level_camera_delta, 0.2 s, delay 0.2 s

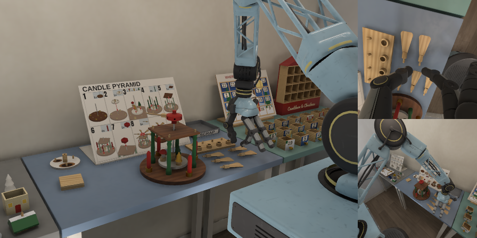R 246 462 1209, -1 100 0, 68 1 -73, 21, tips 0 -24 176, 30 124 158, 0 20 178, -30 125 157. Camera 534, 1 30 95, 100 -3 0

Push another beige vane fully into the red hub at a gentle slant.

R519525506499514499501t500500500i500501499m500500500r500499501
